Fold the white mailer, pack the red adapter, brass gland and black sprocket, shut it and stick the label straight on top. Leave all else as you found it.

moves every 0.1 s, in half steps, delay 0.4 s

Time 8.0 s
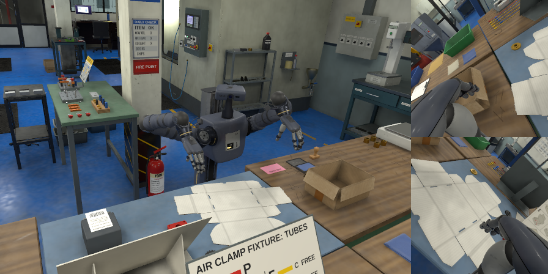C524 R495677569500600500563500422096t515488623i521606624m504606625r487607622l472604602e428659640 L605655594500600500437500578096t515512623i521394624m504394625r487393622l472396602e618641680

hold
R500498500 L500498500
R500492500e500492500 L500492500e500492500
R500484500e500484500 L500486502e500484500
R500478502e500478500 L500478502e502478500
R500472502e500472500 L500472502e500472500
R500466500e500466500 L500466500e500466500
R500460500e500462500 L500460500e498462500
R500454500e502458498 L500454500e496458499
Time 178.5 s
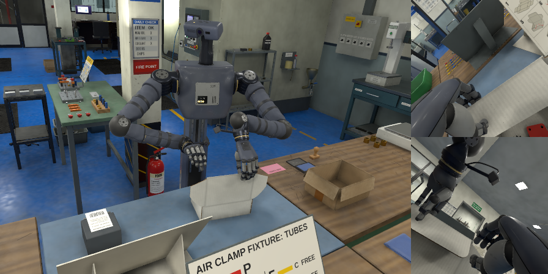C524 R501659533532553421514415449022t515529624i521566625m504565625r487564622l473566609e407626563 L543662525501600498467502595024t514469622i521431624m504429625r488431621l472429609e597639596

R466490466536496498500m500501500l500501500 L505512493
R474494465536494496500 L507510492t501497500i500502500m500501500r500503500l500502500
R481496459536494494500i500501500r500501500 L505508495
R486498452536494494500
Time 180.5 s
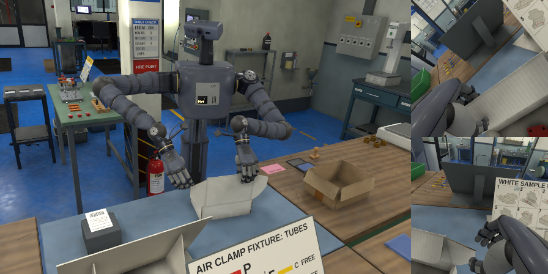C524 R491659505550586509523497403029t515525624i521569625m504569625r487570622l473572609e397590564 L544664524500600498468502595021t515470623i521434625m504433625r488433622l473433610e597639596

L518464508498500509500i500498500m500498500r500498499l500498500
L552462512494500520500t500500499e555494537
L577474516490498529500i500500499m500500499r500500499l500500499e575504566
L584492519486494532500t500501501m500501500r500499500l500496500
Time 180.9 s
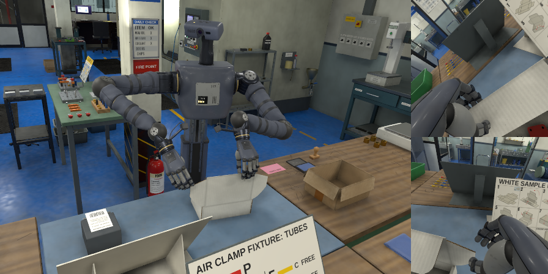C524 R491659505549586509523497403029t515525624i521569625m504569625r487570622l473572609e398590564 L543658526500600498467502595029t515475624i521431625m504431625r487431622l473431610e597637595

L580506522486492532500i500500501m499500500l500497500
L576514521486492532500t500496500i500502500m500501500
L569524518486492532500t500501501i500499501m500499501r500501501l500501500
L561538518486492532500t500495499i500502499m500501500
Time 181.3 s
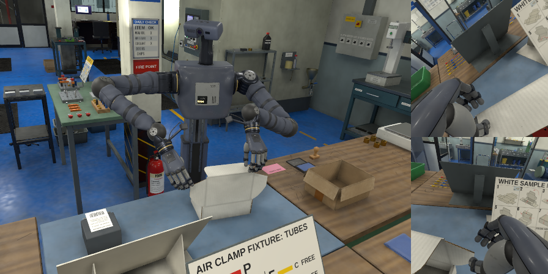C524 R491659504550586509523497403029t515525624i521569625m504569625r487570622l473572609e397590564 L554652528484598492466502594029t515474623i521430625m504430624r487430621l473430609e611638607

L546534515489494525500t500503501i500500501m500501501r500501500
L522518508494496511500m500501500
L504504501
hold
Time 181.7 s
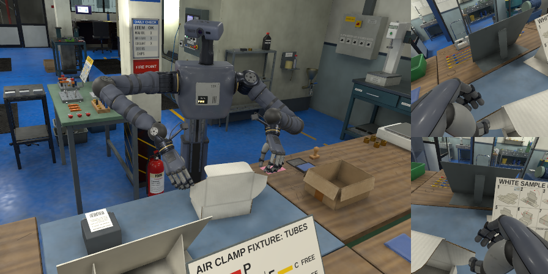C524 R491659505550586509523497403029t515525624i521569625m504569625r487570622l473572609e397590564 L569656532462591481460503592029t515474624i521431625m504430625r487429622l473427609e622643629

Li500500499
hold
hold
R501498504 L500498502
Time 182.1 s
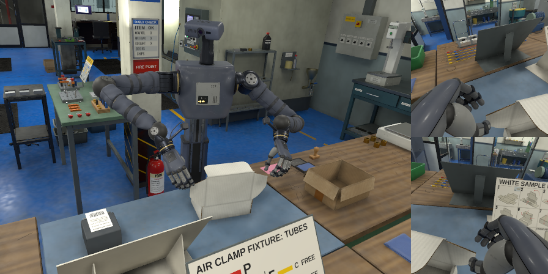C524 R491659505549586509523497403029t515525624i521569625m504569625r487570622l473572609e397590564 L574659533456586476458503590030t515475625i521431626m504431625r487430621l473428609e623643634

L498498502
hold
hold
hold
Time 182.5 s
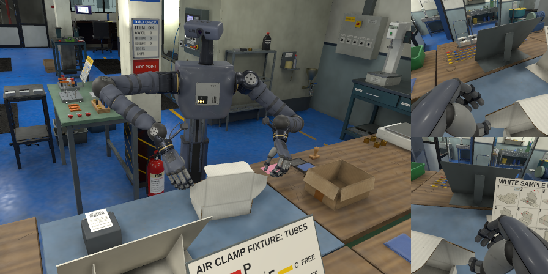C524 R491659505549586509523497403029t515525624i521569625m504569625r487570622l473572609e397590564 L574659533456587477458503590030t515476625i521431625m504431625r487430621l473428609e623643634

R511516502t500501500i500498500m500498500r500498500l500498500 L491516496t500498500i500502500m500502500r500502500l500503500
R517530504t500503500m500499500r500495500l500496500 L484532491t500495499i500501500m500501500r500505500l500505500
R519536504498502500500t500502500i500498500m500497500r500497500l500497500 L481536490t500496500i500502500m500503500r500503500l500503500
R517532503t500503500i500496500m500496500r500495500l500495500e514520489 L484532491498500498500i500499500m500501500r500505500l500504500
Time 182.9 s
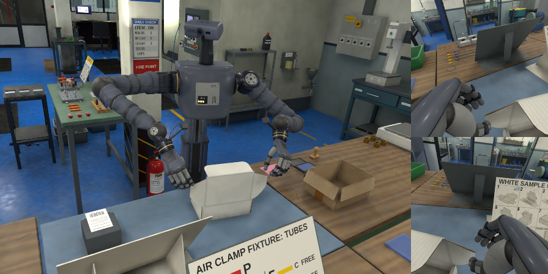C524 R491659505549586509523497403029t515525624i521569625m504569625r487570622l473572609e397590564 L573659533456587477458503590030t515476625i521431625m504431625r487430621l473428609e623643634

R515528503t500503500i500496500m500496500e514516489 L484528493t500493498i500503499m500502499l500503500e491512498
R513522503i500496500m500496500 L489522496t500497500i500503500m500505500
R509512502t500503500 L493512497
Rt500503500i500498500 Li500502501
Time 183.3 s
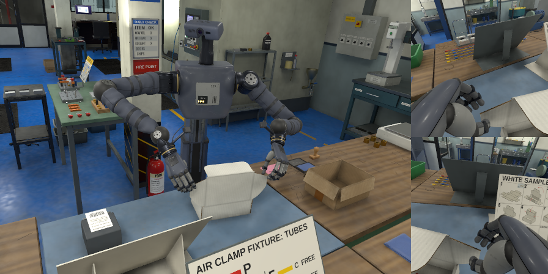C524 R495665506549587508522497403025t515527624i521567625m504567625r487566622l473568609e400595561 L570665532456587477458503591024t515472624i521433625m504433625r487434621l473432609e620647633

Rt500501500i500499500 Lt500501500i500499500m499500500
Rt500502500i500498500m500499500r500494500l500494500 Lt500493498i500503499m500502499r500504500l500505500
Rt501508498i500495499m500497499 Lt500498500i500503500m500503500r500503500l500504500
Rt500503500i500496500m500495500 Lt500497500m500505500r500505500l500505500
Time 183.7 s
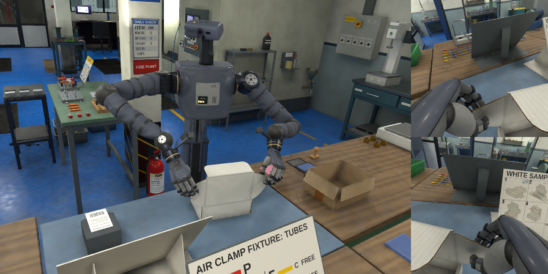C524 R497669506549587508522496403017t515531624i521563625m504562625r487563622l473565609e402598560 L568669531456587476458504591017t515469624i521435625m504437625r487437621l473435609e619648633

Rt500502501i500496501r500494500l500495500 Li500502501r500505500l500505500
Ri500497501m500496501r500495500l500496500 Lt500498500i500504500m500505500l500505500
Rt499502501i500495500m500496500r500494500l500495500 Lt500497500i500505500m500505500r500505500l500506500
Rt500504500i500493499m500495500l500496500 Li500505500m500505500r500505500l500505500
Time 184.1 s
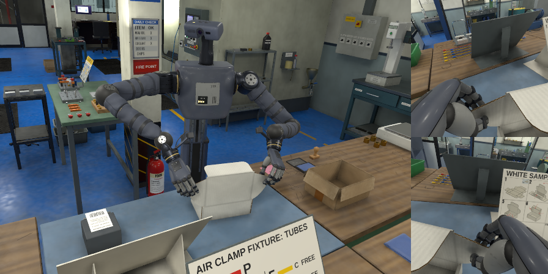C524 R497669506549587508522496403009t516536623i521559625m504560625r487558622l473560609e402598560 L568669531456587476458504591012t515465624i521438625m504440625r487440621l473438609e619648633

Rt500505500m500495500 Lt500497500i500505500m500505500
Rt500504499i500498499m501500500l500497500 Lt500499501i500505500m501500500
Rt501510496i500497498m501499498r501498499 Lt500502501i500506500m500499500r500501500
Rt501515494i500495497m501498498r501497499l500498500 Lt500494498i500503499m500503499r500503500l500503500
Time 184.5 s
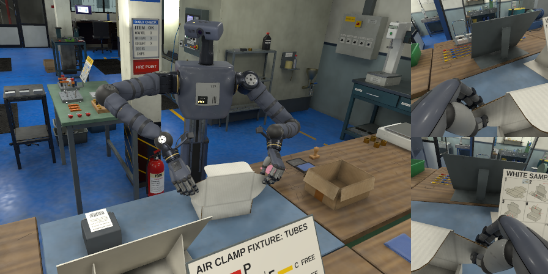C524 R497669506549587508522496403004t515536625i521555626m504555625r487552622l473555609e402598560 L568669531456587476458504591005t515463624i521442625m504445625r487446622l473445610e619648633

Ri500494498m500497498 Lt501486495i500505497m500506498
R500500502500502500500m500496499 L498500502500498500500t502480492i499508495m501507497
R499500513498512498500t501514495i499492497m500496498r500497498 L496500511498486498500t502482493
R495500524496524499500t501516494i499491496m500495498r500496498 L492500520495476497500i499510496m501508496r500502500l500501500
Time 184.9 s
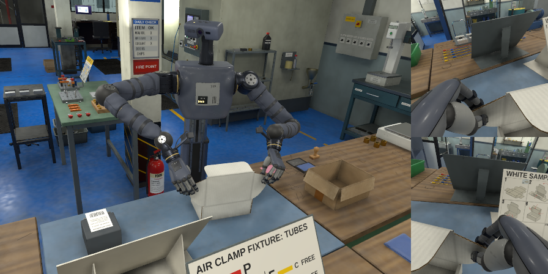C524 R497669506549587508522496403000t515538624i521552625m504554625r487551622l473551609e401598560 L568669531456587476458504591002t515464625i521447626m504446626r487449622l473447609e619648633

R494502528494530499500t502518493i499490496 L487500525495470497500r501503499
R496502528494532499500r501498499 L485500526495468497500r501504498
R500502529496532499500 L482500522496468499500r501505498
R505502532498532498500 L478502521498468498500
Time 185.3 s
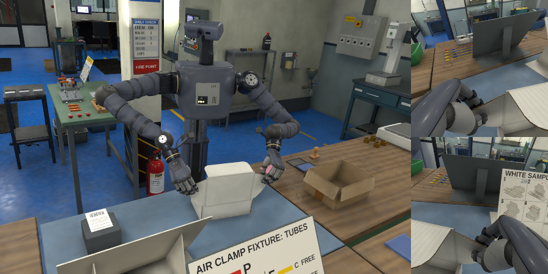C524 R496669507550587504516495401000t515539624i521552625m504553625r487550621l473551609e399602562 L567669532459587472452505587000t515460624i520448625m505447626r487451622l473450610e617651634

R515502540498530500500 L466502522500470500500
R522502546500528500500t501513495i499492497r500499499e536520478 L456502522500472500500t502487495i500507497m500506497r501503498
R522502544t500504499i499496499m500499500r500501500e527512484 L458502523t500496499i500503499m500501500r500499500
R514502538500500500500t499499500i500498499m500502501l500501500e509504494 L468502521t499501500i500501499m500498501r499495502l500499500
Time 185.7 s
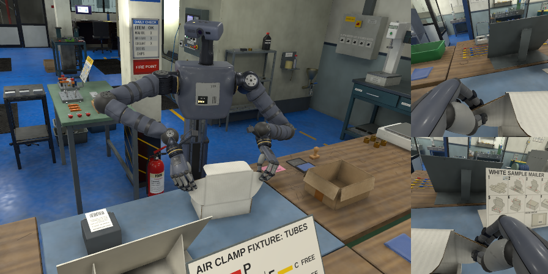C524 R495669512549586488492491401000t515540624i522552625m504554625r488550621l473551609e399609563 L565669537469586460433509573000t515461624i520448625m505447626r487451622l473451610e610658634

R515504534500490500500t498498500i500499499m500505501r500504501l500502500 L469502517500508500500t498503500i500501499m500495501r499494502l500497500
R523502530502484500500t498501499i500496498m500502500r500501501l500501500 L466502511500514500500t498500500i500503499m500498501r500498501l500499500
R526502527502482500500t498501499i500496498m500502500r500502500l500501500 L464500506500518502500t499500500i500503499m500498500r500498500l500499500e503494497
R530502524502480500500t498499499i500496498m500504500r500504500l500504500 L465502499500522502500t498502499i500502498m500496500r500496500l500496500
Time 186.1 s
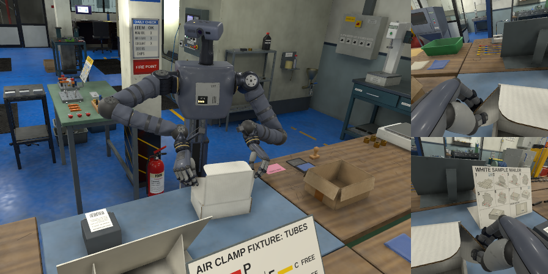C524 R497669520547586479476490404000t517539624i522556627m504551624r488550621l473551609e403611560 L558669541476586455422510561000t517461624i520444626m505449625r488454621l473451610e602663632

R535502521502476500500t497489499i500505497m500513500r500517500l499518500 L466502495500524500500t497511499i501490499m500489499r500483500l499481500
R537504519502476500500t494486499i501507497r500515500 L466502493500522502500t494513498i502490498m500488500r500480500
R526504509500484500500t494488498i501505496m500511500r500510500l500512500 L478502492500514502500i502493497m499488500l500488500
R509500502500492502500t499498500i501503498m500504500r500504500l501505500 L493500495500508500500t499500500i502500498m499495500r500496499l501495499
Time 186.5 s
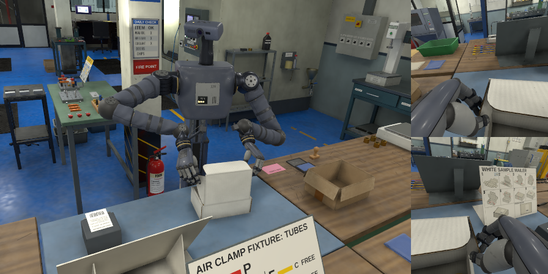C524 R500669525548586483483490402010t519534625i521564627m504555625r488552621l473552609e403611560 L552669543472586457427510568010t519467625i519437627m505446626r487449622l473449610e603663632

R497492497497488507500t501499500i500505499m500506500r500507500l500507500 L503492497500512492500t501501501i502497499m499493500r500496499l500493500
R490484492492482512500t501498501i500507500m500507500r500509500l500509500 L512484499501518484500t501502501i502495500m500493500r500494500l500491500
R487484486489480515500i500508501 L518484498500520482500t501504500i501493500
R485486485487478515500t500495500i500507501m500505500r500505500l500505500 L524488497500522482500t500503500i501495500m500496500r500496500l500496500
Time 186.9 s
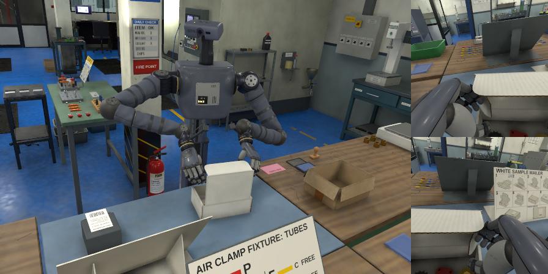C524 R506670528550586489495490401035t514520624i521572624m504568625r488567621l472569609e405611559 L547670542467586461435510575035t514480624i520427624m504432625r487430622l472431610e603663630

R482490481486474513500i500505501r500503500l500503500e480470510 L528490496500524482500t500504500i501495500m500497500r500497500l500497500
R477494478486472513500t500495500i500505501m500504500r500504500l500504500e478470513 L532494497498528482500t500504500i500494501m500496500r500496500l500496500
R472496475486470513500 L536496498496530482500t500504500r500496500l500496500
R470498474488470513500t500496500i500504500m500504500r500504500l500504500 L540496498496532482500t500504500i500495501m500496500r500496500l500496500e551450526
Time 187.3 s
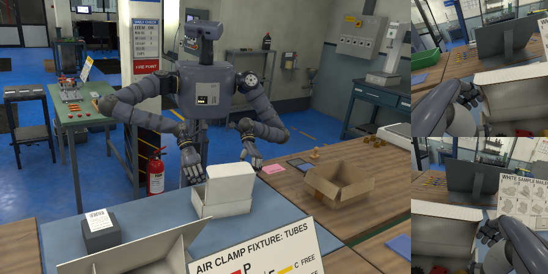C524 R503667526543590489509484402043t515519624i521579624m504575625r488576621l473578609e402607561 L550667542473590465447516583042t515481624i522423624m504425625r487424622l473423610e609657630

R473498471488468511500i500501500 L538496494496532482500t500504500m500497500r500497500e548446523
R479498470486468511500t500496500m500504500r500504500l500504500 L534498489496532482500t500504500i499499500m500496500r500496500l500497500
R489500466486468513500 L530500477498532482500t500503500i499501500l500497500
R500500461486468513500t500496500i500501500m500504500r500504500l500503500 L526500468498532482500t500504500i499499500m500496500r500496500l500496500
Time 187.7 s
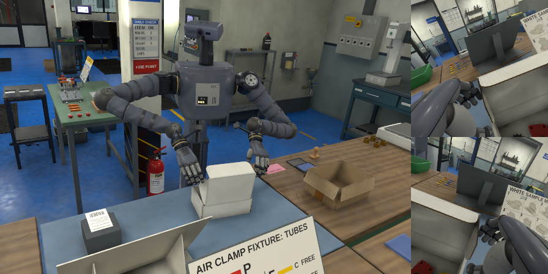C524 R498666521536593489532476408053t515514624i521584625m504580625r488580621l473582609e397601564 L558666542478592469468524592052t515485624i522417625m504421626r487420622l473418610e619649634

R514500460486470511500 L516500462496530482500
R525498462486470511500t501496500i500503500m500503500r500504500l500503500 L505498456496530482500t500504500i500497500m500496500r500496500l500497499
R538496469486468513500m500503500 L486496452496532482500
R548494477486470511500 L476494454497530484500
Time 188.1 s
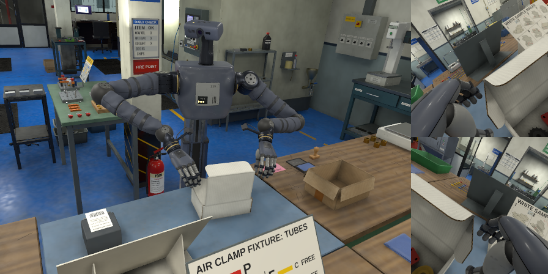C524 R494666514530594487555472422059t514510624i521585625m504584625r488584621l472587609e397595564 L565666538484595472495528596059t515489624i521415625m504417626r487416622l472414610e626640635

R534496489491482506500t500499500 L482496471496518491500
hold
hold
L498498502500500500500
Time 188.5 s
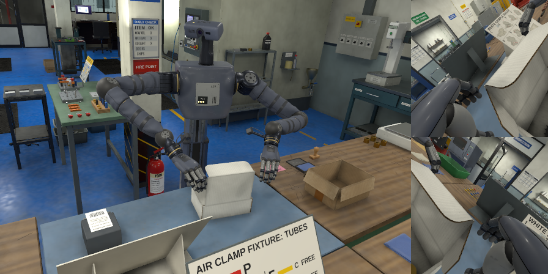C524 R501665506525595484575470440066t515506624i521587625m504587625r488588621l473589609e409587557 L565665529490596472522529593066t515493624i521413625m504413625r487412622l473413610e625636626

hold
hold
hold
hold
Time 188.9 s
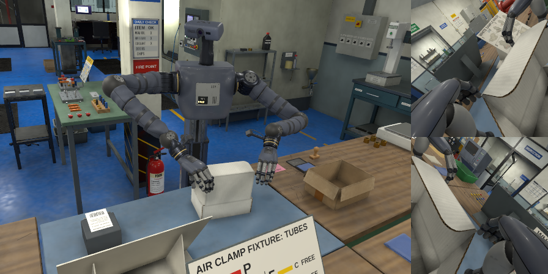C524 R503665505524595483578470445067t515506624i521588625m504588625r488588621l473588609e410586556 L563665526492595471527530591066t515494624i521412625m504412625r487412622l473413610e624636625

R498498500
R498500500
hold
hold
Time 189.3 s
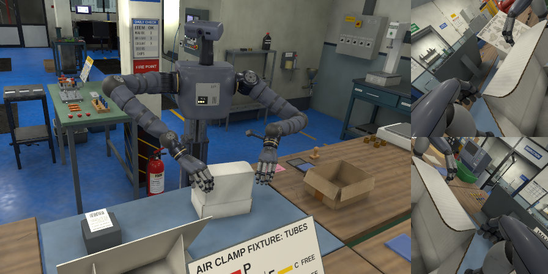C524 R504665505524595483578470445067t515506624i521588625m504588625r488588621l473588609e410587556 L563665526492596472528530591066t515494624i521412625m504412625r487412622l473413610e624636625

hold
hold
R507498521500498502500 L487500517
R513498542 L472500533500498500500
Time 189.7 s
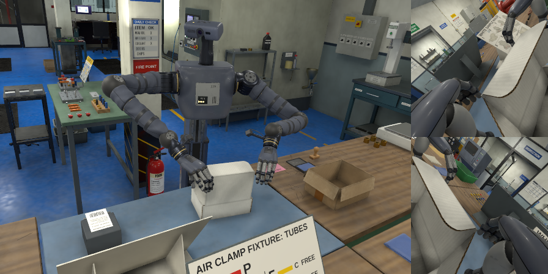C524 R503665505524595483578470445067t515506624i521588625m504588625r488588621l473588609e410587556 L563665526492596472528530591066t515494624i521412625m504412625r487412622l473413610e624636625

R517500550498498498500 L462500535498498500500
R519502549496498493500 L455502528494500501500
R527502541496498493500 L452502514494502501500t501501500
R532504534497498495500 L452504506495502503500
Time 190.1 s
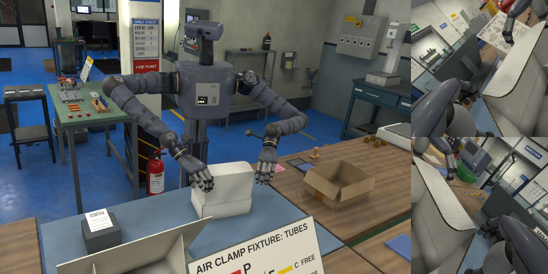C524 R504665508524596483579471446067t515506624i521588625m504588625r488588621l473588609e409587557 L561665528492596472527530592066t515494624i521412625m504412625r487412622l473413610e624637626

R518512537493494485500 L465512518485506505500
R497518544487490476500t502501500m500499500 L481520537475512509500t502499500l499497499
R481524547484486475500 L487526546471514510500e514520577
R479530543484484475500t502502500i500499500r500499500l500501500 L487530546473516510500i500502500r500503500l499500499
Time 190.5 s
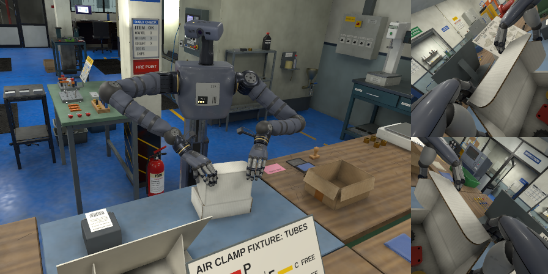C524 R509665518528594481578467447068t514505624i521588625m504588625r488588621l473588609e406596557 L552665533491594468527533590067t514495624i521412625m504412625r487412622l473413610e620642625

R481536535489482478500t502502501i500498501 L492536539477518509500t501498500i500501501m500501500r500501500l499496499
R483540526492482479500t502502501 L496538531482518510500
R486542521492480481500i500497501 L498540527482520510500i500502501l499496499
R486544519492478481500t502500500i500499500 L499544525482522510500t501499500i500503500
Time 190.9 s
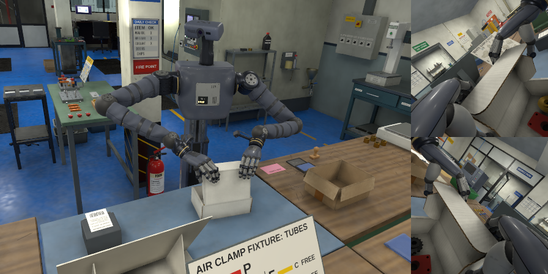C524 R509669526543587476576450458068t514505624i521588625m504587625r488588621l473588609e395617568 L547670540482587454532550581068t514495624i521412625m504412625r487412622l473413610e622647639

R489534515495482485500t500505500i500497500m500498500r500495500l500495500 L500534518488518509500t502499500i500503500
R493520508t500513499i500494500m500496500 L502518508495508503500i500504500
R498506500t500521499i500489500m500495500 Li500504500
Rt501514499i500491500 Li500504500
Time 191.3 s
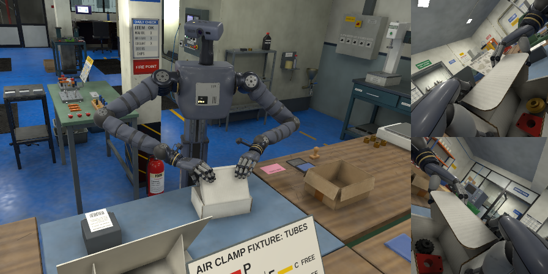C524 R507677532559578477572437472066t515506625i521588626m504587625r488588621l473589609e391636582 L545677546468577445539564567067t514493624i521411626m504413626r487413622l472410609e622650650

Rt501506499i500491499m500495499r500495500l499496500 Li500504500
Rt500500499m500494500r500492500l500493500
Rt500499500l500493500
Rt500499500m500498500 Lt500498501
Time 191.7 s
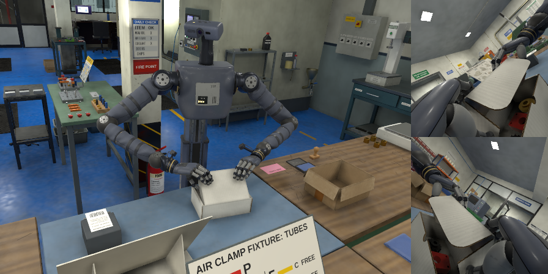C524 R505680533564574480570433477051t515518624i521585626m504583625r488583621l473584609e391640585 L545680548463574444541567562066t516494624i521413626m504413626r487413622l472410609e621651652

Rt501499500i500496500
Rt501498500m500501500
Li500500499
Ri500497500 Lt499498500
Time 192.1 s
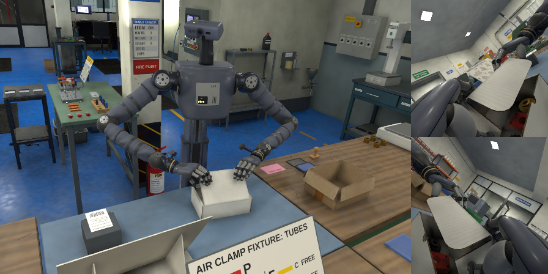C524 R506680533564574480570433477047t514518624i521582625m504577625r488575621l473577609e391640585 L545680548463574444541567562065t516494624i521415626m504413626r487413622l472410609e621651652

Li500502500m500501500r500506500l500507500
Rt501500500i500498500 L500498500502498500500t500495500i500504501m500502500
R496502499t501500500i500499500 L504492499511490496500
R491502498t500499500i500501500m500501500r500501500l500501500 L508486500521482492500t501494500m500502500r500503500l500501500
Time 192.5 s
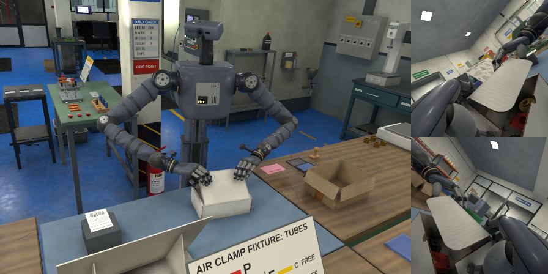C524 R505680533564574480571433477050t514515624i521582625m504578625r488575621l473577609e391640585 L545680548463574444541567562065t516494625i521415625m504413626r487413622l472410609e621650652

Rt500498500i500502500m500503500r500503500l500503500 L509484502524478489500t500495500i500503500m500503500r500503500l500502500
Rt500496500i500502500m500504500r500504500l500504500 L507482505526476486500t500504500i500494500m500498500r500494500l500495500
Rt500494500i500503500m500506500r500506500l500506500 L503484505526478486500t500506499l501495500
Rt501491500i500506500m500508500r500511500l500511500 L503488505520484490500
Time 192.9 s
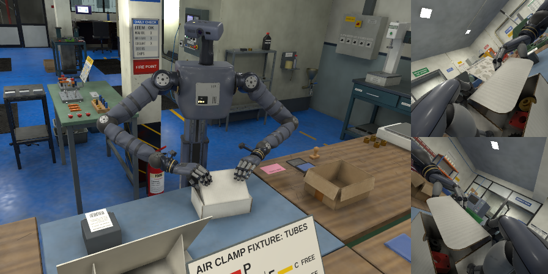C524 R505680533564574480571433477051t514515624i521584625m504578625r488575621l473577609e391640586 L546679547468578446539563568059t515491625i521418626m504415626r487419622l472418609e623649650

Rt502491500i501506500r500510500 L502494502509492496500t500502500
Rt502493500 Ll499498500
Rt502497500l500501500 Lt500499500
Rt500501500 B500500500
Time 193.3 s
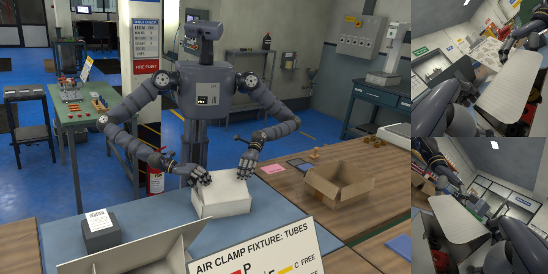C524 R504680533564574480571433477061t513510624i520589625m504583625r488580621l473582609e391640586 L548676549483589458531545584064t515493625i521414626m504414626r487414622l473413609e623647644

Rt500503500r500499500
Rt500508501i500496501m500499501r500496500l500497500 L500498502504498499500
Rt500512501i500493501m500497500 L501494504507492496500i500501500
Rt501512501i500492501 L499488506515484495500
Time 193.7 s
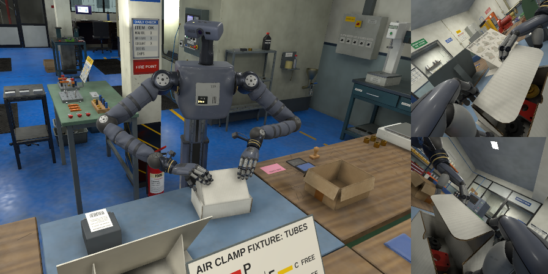C524 R504680533564574480571433477074t515502624i521594625m504588625r488589621l473590609e391640586 L548676549485590460530543585066t515494625i521413626m504413626r487413622l472411609e623648644

Rt501507500r500498500l499499500 L496482511523478495500t500498500i500499500r500501500l500501500
Rt501502500i500494500m500498500r500498500l500498500 L494478518525476495500t500493500i500501500m500502500
Rt500499499i500495500m500499500r500498500 L492478520525474495500t500499500i500498500m500500499l500501500
Rt500498500i500496500 L492482518526474497500t500494500i500503500m500502500
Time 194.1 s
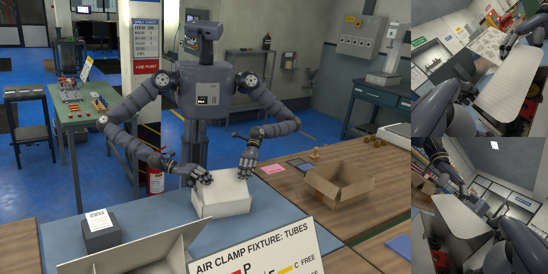C524 R504680533564574480570433477065t515510625i521593625m504586625r488585621l473587609e391640586 L548675550488592463527539588065t515493624i521413626m504413626r487413622l472411609e621648641

Rt500498500i500497500 L484488512524474497500t500502500r500501500l500501500
Rt501498500m500501500 L469496496516472497500
Ri500498500 L453500481507470496500t500501500i500498500r500502500l500501500
Rt501499500 L442502478500470498500t500501500i500501500m500501500
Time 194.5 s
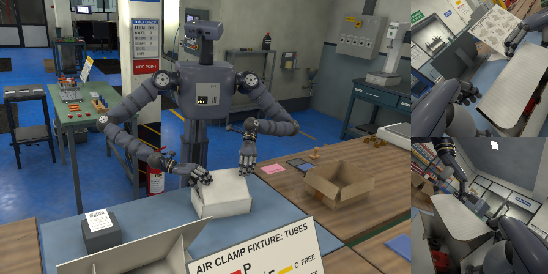C524 R504680533564574480570433477061t515512624i521591625m504584625r488583621l473585609e391640586 L547671554496598479510521597061t515490624i521413626m504414625r487414622l472412609e616651631

Rt501499500 L445504481491472498500i500499500r500504500l500503500e429522454
L463510488483478496500t501494500i500503500m500502500
L482512492476482493500t500498500i500500499r500502500l500501500
L493514497472486494500t500495500i500503500m500505500r500503500l500503500
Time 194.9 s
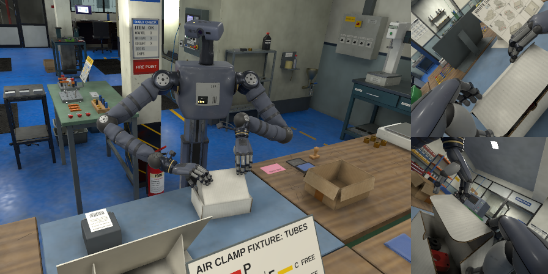C524 R504680533564574480571433477064t514509624i521591625m504585625r488583621l473585609e391640586 L540670553501599489489511599060t515490624i521414626m504415625r487415622l472413609e600658617

R502500502 L498514498472490494500t500501500i500504500m500505500r500505500l500504500
L500514498469496490500i500505500m500505500
L501512496465500489500i500505500m500505500r500505500l500504500
L503510497465502489500i500505500m500504500l500504500e516502519
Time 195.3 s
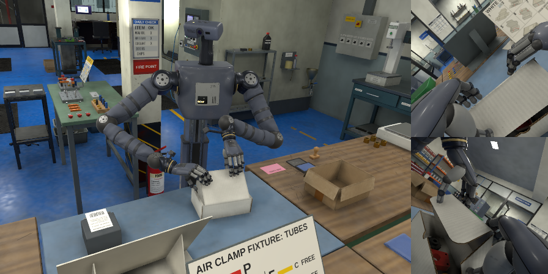C524 R504680533564574480571433477065t514508624i520591625m504585625r488583621l473585609e391640586 L533672550507597476474525593056t515488624i521416625m504417626r487418622l472416609e593661615

L502516502470502492500i500505500m500504500e514502516
L499530506480502494500t501495500i500502500m500501500r500504500l500505500e508506519
L497540513t501491499i500502499m500501499e501510522
Rt501498500i501499500m500503500r500506500l499502500 L495546515502500500500t501490499i500503499m500503499r500504500l500504500e498510519
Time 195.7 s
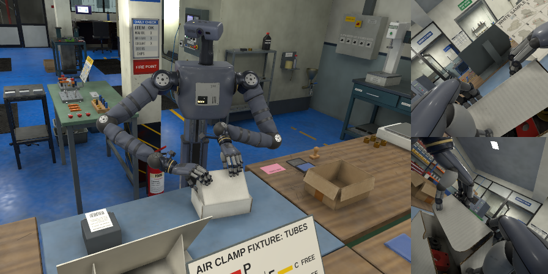C524 R504680533564574480571433477065t514508624i520591625m504585625r488583621l473585609e391640586 L533674548514587454474549583051t514489624i521422625m504424626r487424622l473421609e595663620

R489494496500504500500t501497500m500504500r500507500l499506499 L497542513513500503500i500504499m500505499r500502499
R459484490500510500500t501497500 L498530509526500509500t500495500i500504500r500502499l500502500
R429472493500516500500t501500500i500498500m500500501r500501500l501500501 L497516503535500511500t499496500i500504500m500504500l500503500
R413460502500520502500t500501500m500499500r500499500l501498501 L492504500535498511500m500504500
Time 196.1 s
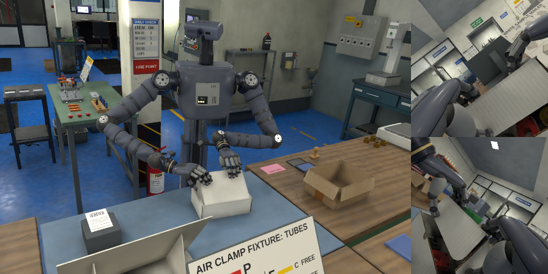C524 R504680533564574480571433477065t514507624i521589625m504585625r488583621l473585609e391640586 L533680550517580443477559577046t515485624i521425625m504425625r487427622l473426609e595664623

R407462504500520502500t500503500m500499500r500497500l500498501 L487496497535498511500t500495500i500501500m500502500
R408478491500518500500t500511500i500495500m500497499r500497500 L487494497535500511500e482494471
R409492476500518500500t500501500i500499500m500499500r500496500l499500499 L490494500531500510500e484492475
R407500469500520502500t500508500i500494500m500497500 L493498504526500507500t501500500i500499500m500501500r500498501l500497500e488498484
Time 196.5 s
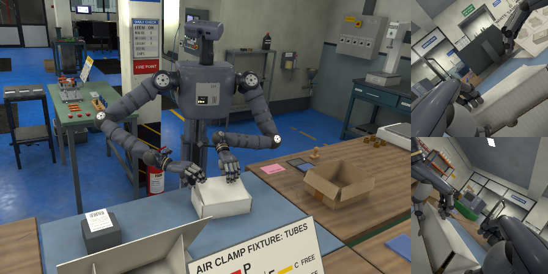C524 R493676532562574474568433471069t515505624i521588625m504588625r488589621l472590609e382634594 L532685552512591460473542587039t515482624i521429625m504427625r487429621l473429609e593665622

R405502469500520502500t500501500i500498500 L494506509520500506500t500504500i500496500m500498500r500495501l500493500e490502492
R404500471500520500500t500504500i500497500m500499500r500497500l499500499 L495514513513500505500t500505500i500495500m500497500r500494500l500491500
R404500471500520500500t500511499i500494500m500496500r500496500l499499498 L495518515509500504500t500505501i500495501m500496500r500495500l500493500
R404500469502520502500t500501500i500497500m500495500l499503498 L497520513507500503500
